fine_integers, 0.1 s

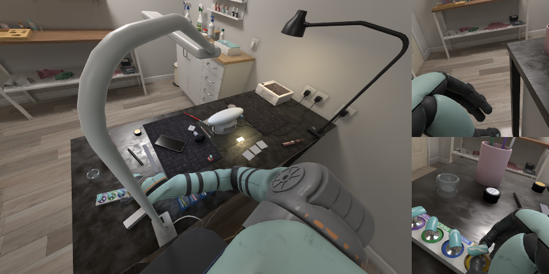R 446 -3 13, 11 51 -85, 97 -23 0, 0, tips 14 30 90, 16 45 92, 5 36 58. L 418 312 117, 10 -56 -82, -99 -17 0, 17, tips 13 -24 104, 20 -54 105, 6 -54 106. Base. Head -40 41. Camera 143 -54 578, 46 -49 -74, -64 -76 11
44559,-279,1325,-21418,-17009,-5986,0,1439,2956,9017,1557,4520,9236,529,3647,5811,41795,31162,11679,20474,-17218,6410,1716,1261,-2438,10406,1962,-5399,10502,589,-5429,10570,0,0,0,-7064,7110

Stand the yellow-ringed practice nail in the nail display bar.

44699,18,1307,-21351,-16954,-6077,16,1457,3098,8950,1583,4335,9119,517,3643,5885,41828,31194,11651,20473,-17217,6409,1738,1256,-2423,10408,1960,-5395,10504,588,-5498,10507,0,0,-2,-7034,7108
